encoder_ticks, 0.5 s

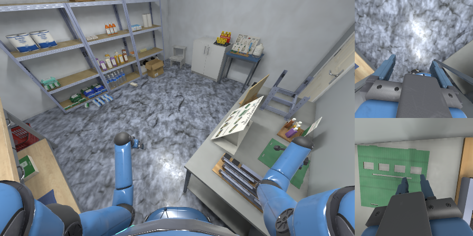R joints 49 29 76 -20 -97 69, 381 -682 875, -18 -31 -93, -84 53 -1, 34. L joints 10 3 114 0 -97 -10, 504 294 883, 34 6 -94, 1 -100 -6, 94. Torso joints 676. Base. Camera 110 1 1601, 68 1 -74, 1 -100 0
2610,2376,2910,1823,944,2837,34,2166,2082,3351,2046,940,1929,94,676,0,0,2048

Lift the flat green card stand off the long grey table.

2642,2498,2634,1822,1030,3026,34,2166,2081,3350,2046,940,1929,94,676,0,0,2048
